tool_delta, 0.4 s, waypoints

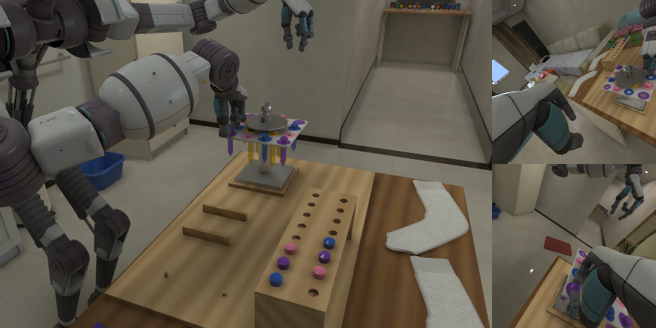R -41 396 960, 1 100 5, 38 -5 92, 7, tips 24 38 133, 27 74 135, 9 56 78. L 161 225 1294, 1 100 0, -63 1 78, 17, tips 22 -32 153, 23 -85 155, 9 -54 93. Base. Camera 571, 0 45 89, 100 1 0

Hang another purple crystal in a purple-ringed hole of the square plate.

R500500498500500500499t500499500i500501500m500500500 L500500500500499500499t500500500i500500500m500500500 B501500500
